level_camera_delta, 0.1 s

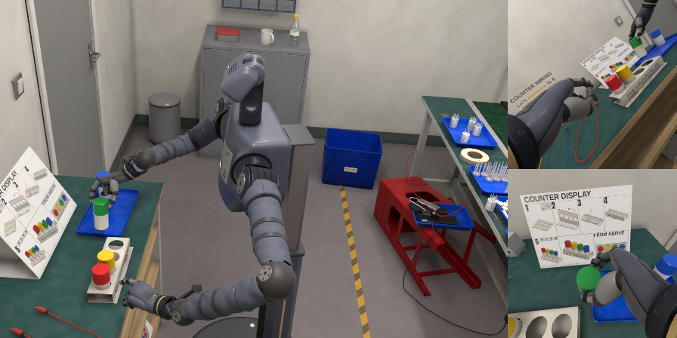R -465 1186 1600, -24 77 -59, -93 0 38, 48, tips 15 13 124, 24 76 125, 6 76 125, -10 41 57, -22 41 51. L -276 1220 1169, -52 79 32, 68 61 -40, 0, tips 33 -78 94, 29 -110 121, 5 -40 64, -10 -38 59, -22 -37 54. Base. Camera 1342, 4 53 85, 100 -7 0

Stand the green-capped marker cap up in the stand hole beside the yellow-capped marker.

R528501445496500501485t501518497i499492498m500489497r499501499l500500500 L500500500t500501500m500500501r500500500l500500501 B500500500
